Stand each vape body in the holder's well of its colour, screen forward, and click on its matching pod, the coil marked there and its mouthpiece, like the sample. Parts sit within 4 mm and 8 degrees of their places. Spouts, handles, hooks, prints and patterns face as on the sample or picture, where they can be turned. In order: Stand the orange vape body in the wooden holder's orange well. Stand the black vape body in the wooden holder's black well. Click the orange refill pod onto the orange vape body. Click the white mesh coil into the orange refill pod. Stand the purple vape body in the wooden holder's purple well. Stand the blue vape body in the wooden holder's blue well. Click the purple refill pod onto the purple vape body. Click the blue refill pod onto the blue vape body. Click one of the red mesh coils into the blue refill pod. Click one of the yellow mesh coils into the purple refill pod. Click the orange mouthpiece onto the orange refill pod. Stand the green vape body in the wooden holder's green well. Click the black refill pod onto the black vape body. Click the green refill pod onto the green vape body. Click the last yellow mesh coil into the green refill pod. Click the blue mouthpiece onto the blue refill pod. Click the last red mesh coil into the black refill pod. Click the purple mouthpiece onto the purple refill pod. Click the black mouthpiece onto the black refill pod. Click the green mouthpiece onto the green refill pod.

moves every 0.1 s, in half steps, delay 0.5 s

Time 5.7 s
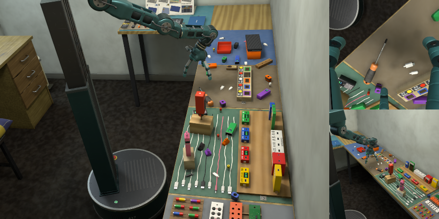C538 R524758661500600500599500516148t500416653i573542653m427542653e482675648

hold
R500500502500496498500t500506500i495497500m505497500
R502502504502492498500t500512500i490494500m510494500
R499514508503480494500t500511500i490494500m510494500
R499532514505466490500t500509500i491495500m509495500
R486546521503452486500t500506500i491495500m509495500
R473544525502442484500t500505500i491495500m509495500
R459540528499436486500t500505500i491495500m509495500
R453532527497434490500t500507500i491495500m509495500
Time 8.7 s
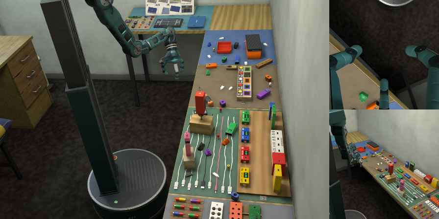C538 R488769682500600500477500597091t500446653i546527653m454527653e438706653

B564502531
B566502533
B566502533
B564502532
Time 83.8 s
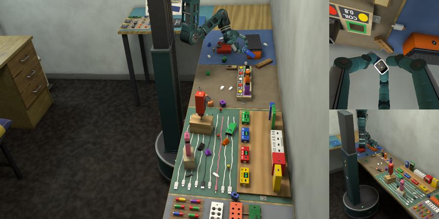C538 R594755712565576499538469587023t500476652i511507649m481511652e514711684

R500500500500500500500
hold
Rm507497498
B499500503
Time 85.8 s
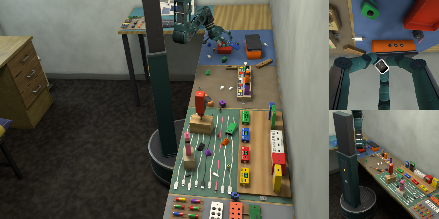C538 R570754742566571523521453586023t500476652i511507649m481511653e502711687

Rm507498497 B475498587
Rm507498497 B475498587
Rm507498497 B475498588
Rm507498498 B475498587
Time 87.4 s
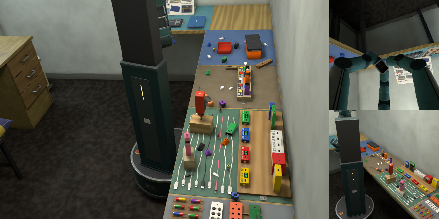C538 R473754765521571567444453568023t500476652i511507649m481511653e478711679

Rm507498497 B491499533
Rm507498498 B493499525
Rm507498498 B496499518
R502500501m508498498 B498499511
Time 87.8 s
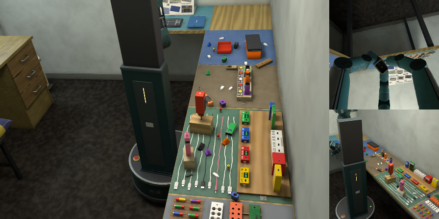C538 R456754760510571569434453558023t500476652i511507649m481511652e475711675

Rm508498497 B498499505
Rm508498497 B494499502
Rm508498497 B487499500
Rm507498497 B478499499
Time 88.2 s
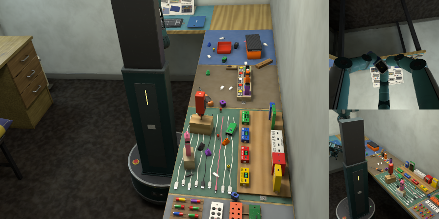C538 R447754755504571570429453552023t500476652i511507649m481511652e473711672

R499498494m507498497 B469499496
Rm508498497 B460500494
Rm508498497 B453500493
Rm508499497 B447500494
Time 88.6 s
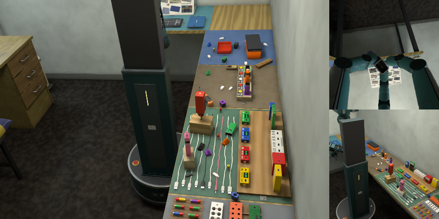C538 R446754753503572570428453551023t500476652i511507649m481511653e472711670

Rm508499497 B441500494
Rm508499497 B436501494
Rm508499497 B432501494
Rm508499497 B429501496
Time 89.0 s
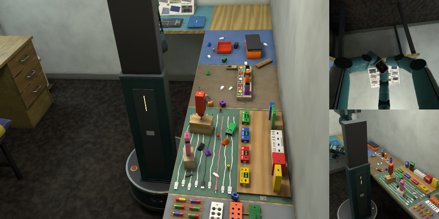C538 R443754740502571570428453551023t500476652i511507649m481511652e470711660

Rm508499498 B426501497
Rm508499498 B426501498
Rm508499497 B427501498
Rm508498497 B428501499
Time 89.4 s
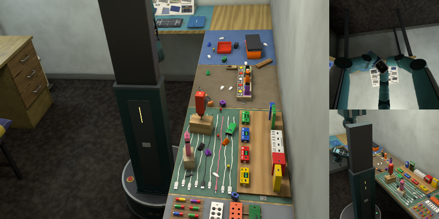C538 R439754716503571570428453551023t500476652i511507649m481511652e466711636

Rm508499497 B431501500
Rm508499497 B434501501
Rm508499497 B439501501
Rm508499497 B444501501
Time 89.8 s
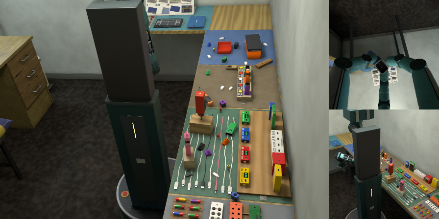C538 R432754681503571570428453551023t500476652i511507649m481511653e458711599

Rm508499497 B451501502
Rm508499497 B457501502
Rm508499497 B465501503
Rm508499497 B473501503
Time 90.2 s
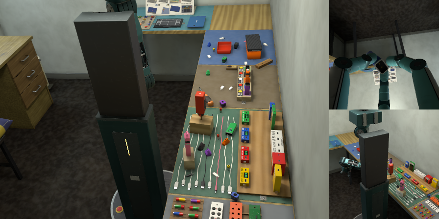C538 R428754657503571570428453551023t500476652i511507649m481511652e454711577

Rm508499497 B482501503
Rm508499497 B491501502
Rm508499497 B498501498
Rm508499497 B503501490
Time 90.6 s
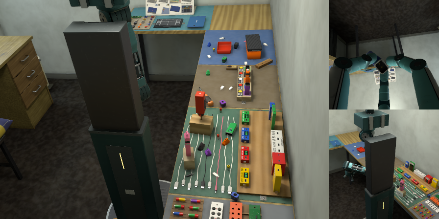C538 R423754636503571570428453551023t500476652i511507649m481511652e449711553

Rm508499497 B507501479
Rm508499497 B511500467
Rm508499497 B514500457
Rm508499498 B517500448
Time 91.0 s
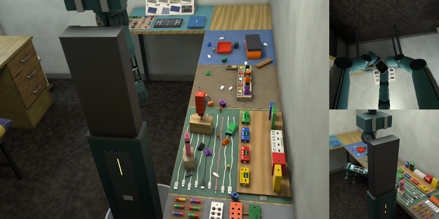C538 R422754631503571570428453551023t500476652i511507649m481511652e448711548

R503500501m508499498 B520500440
Rm508499497 B523499432
Rm509499497 B525499425
Rm508499497 B526498419
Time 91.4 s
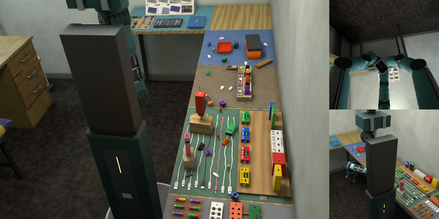C538 R428754635507571570431453555023t500476652i511507649m481511652e449711550

Rm508499497 B528498414
R502500499m508499497 B529498412
Rm508499497 B529498411
R503500500500502500500m508499497 B529497410
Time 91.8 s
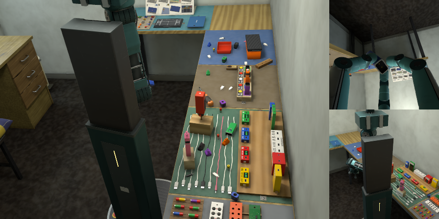C538 R446754643519571568442453566023t500476652i511507649m481511652e452711555

Rm508499497 B529497412
Rm508499497 B529497415
Rm508499497 B527497419
Rm508499497 B525498425
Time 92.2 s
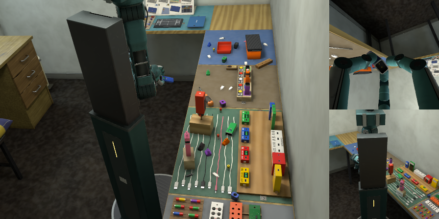C538 R472754648534571561458453578023t500476652i511507649m481511652e458711561

R498500499m508499497 B524498432
Rm508499497 B521498440
Rm508499497 B518498448
Rm508499497 B515499458
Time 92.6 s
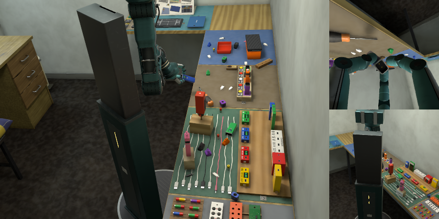C538 R501754647548571551479453586023t500476652i511507649m481511652e465711567

R498498499m508499497 B512499468
R497498501m508499497 B508499477
Rm508499497 B504499487
R496500501500498500500m508499497
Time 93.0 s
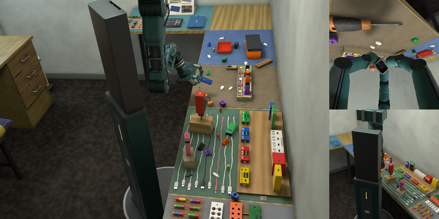C538 R522754641557571541496453588023t500476652i511507649m481511652e473711569

Rm508499498
R498498499m508500498
Rm508499497
Rm509499497
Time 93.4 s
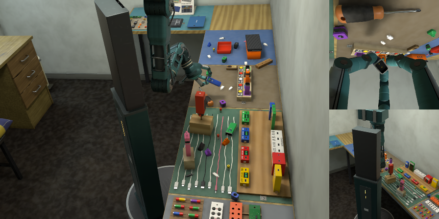C538 R532754638560571536504453588023t500476652i511507649m481511652e476711570

Rm509499497
Rm508500497
Rm508500497
Rm508500497
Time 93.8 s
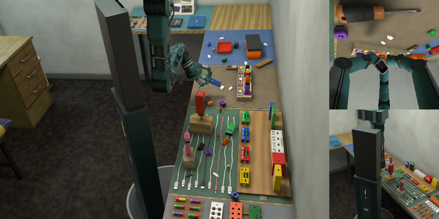C538 R531754637560571536503453588023t500476652i511507649m481511653e477711570

Rm508500497
Rm508499497 B500500500
R506500502503504503500m508499497
R512500502507512504500m508500498
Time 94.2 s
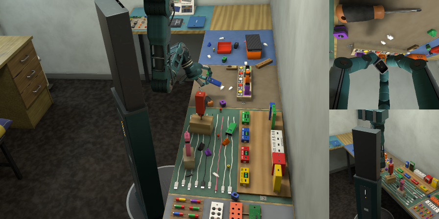C538 R532754637560571536503453588023t500476652i511507649m481511652e477711570

R523500506515524512500m508500498
R533500509522534516500m508499497
R543500510529544520500m509499497
R551500511532552524500m509499497
R555500512534556524500m508499497
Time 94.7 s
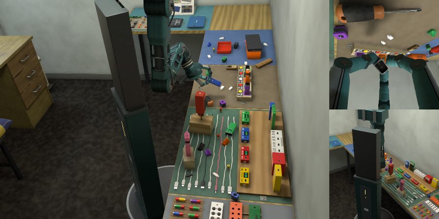C538 R532754638560572536506451587023t500476652i511507649m481511652e476711571

R557498513534558524500m508499497
R555498512532558524500m508499497
R554496514532558524500m508500497
R554494514530560523500m508500498
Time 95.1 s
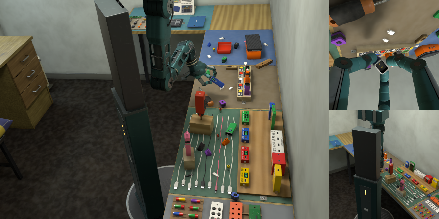C538 R538754639560573533529442576023t500476652i511507649m481511652e477712577

R555492512531560521500m508500498
R555492512529562520500m509499497
R555492512530562519500m509499497
R557490513528562518500m509499497
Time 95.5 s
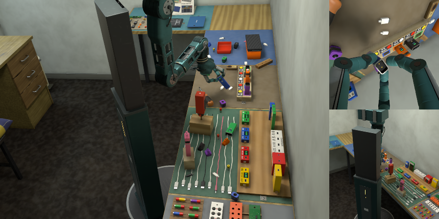C538 R550754641559576526565436540023t500476652i511507649m481511652e483713587

R557492511526564515500m509499497
R556492511525564515500m509499497
R556492509525566513500m509499497
R559492507524566510500m509499497
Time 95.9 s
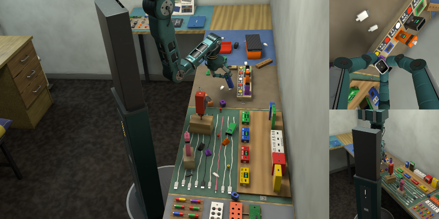C538 R561753644556581518583444493023t500476652i511507649m481511652e492712594

R559492506521566507500m508499497
R554494504517560506500m508499497
R549496500516552503500m508499497
R535502497510538501500m508500497
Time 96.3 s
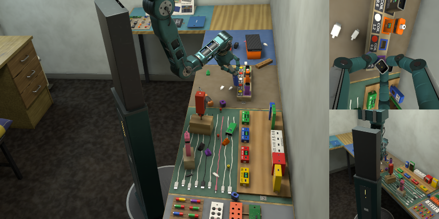C538 R573751646552585508574459447023t500476652i511507649m481511652e501710598

R520506496506522500500m508500497
R509506499503510499500m508500498
Rm508500498
Rm509499497
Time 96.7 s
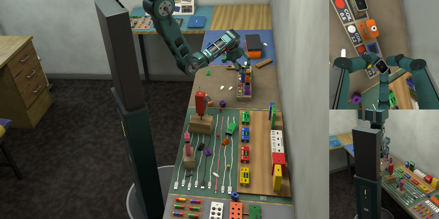C538 R585750647548588498543474414023t500476652i511507649m481511652e509707601

Rm509499497
Rm509499497
R498508499496500499500m509499497
R496518499492500499500m509499497
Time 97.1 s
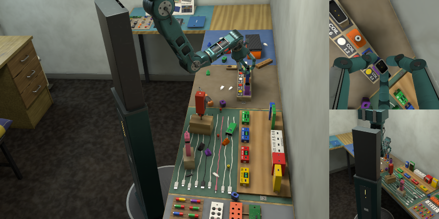C538 R591751647546588493525479405023t500476652i511507649m481511652e511706602

R496530499m508500497
R500532500496500499500m508500497
R500530500m508500497
R500524500m508499497
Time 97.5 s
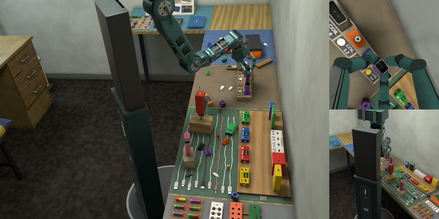C538 R591751647547588493525479406023t500476652i511507649m481511652e511706603

R500524500m509499498
R500528500m508500498
R500528500m509499497
R500522500m509499497
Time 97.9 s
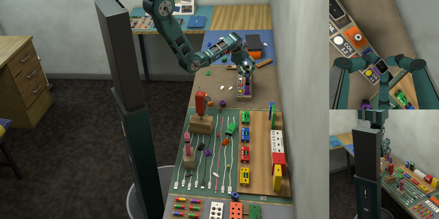C538 R590756647547588489525475406023t500476652i511507649m481511652e511706603

R500512500m509499497
Rm508500497
R498504499m508500497
Rm508500497
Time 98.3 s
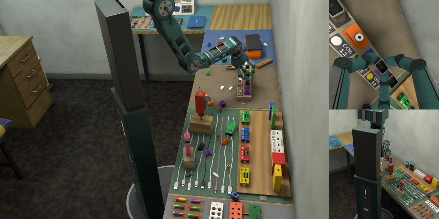C538 R590762647547587489525475407023t500476652i511507649m481511652e510706603

Rt500504499m507500498
R500502500t500501500m503500500
R500500500t500499500m499500500
Rt500499500i501501500
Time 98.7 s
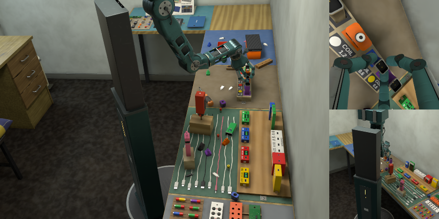C538 R590764647548587489525475406023t500476652i511507649m481511652e511706603

Rt500498500i502501500m498501500
Rt500497500i503502500m498501500
Rt500495500i504502500m496502500
Rt500497500i505503501
Rt500499500i508505502
R498494499t500498500i511506502m496502500
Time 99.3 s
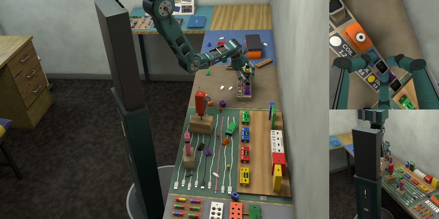C538 R590764647547587489525475406025t500475652i512507649m480512652e511706603

R496486501t500492500i514508502m491505500
R492476499t500487500i516509501m487507500
R484468497501500503500
R471472486502500507500
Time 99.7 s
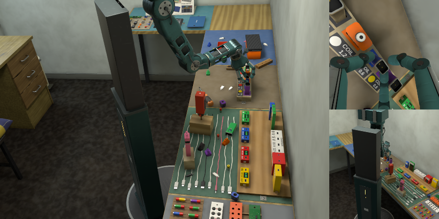C538 R590765647547587489525475406034t500470652i516509650m477514652e510706603

R455482472502498513500
R438494458504498520500
R427502448504498527500
R423510442505498529500
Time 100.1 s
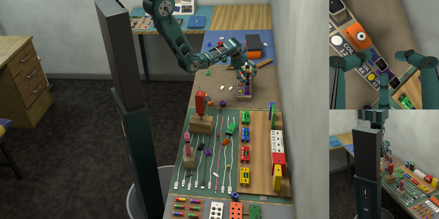C538 R589762647548587489525475406056t500463653i530517652m469518652e510706603

R422516437505496529500
R425524436504496531500
R430532438504496531500
R437536443505498529500
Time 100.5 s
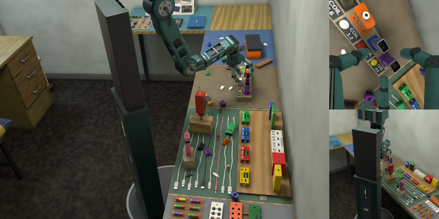C538 R580758642540591492528479406069t500457652i537521652m463522652e505709599

R447534450504498525500
R462526464504498518500
R477522480502498511500
R491514490500500506500
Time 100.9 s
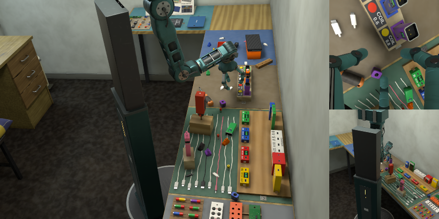C538 R564761629520598496534489407070t500457652i537521652m463522652e497711592

R497506497
hold
hold
R502514501498502499500t500506500i496497500m505497500
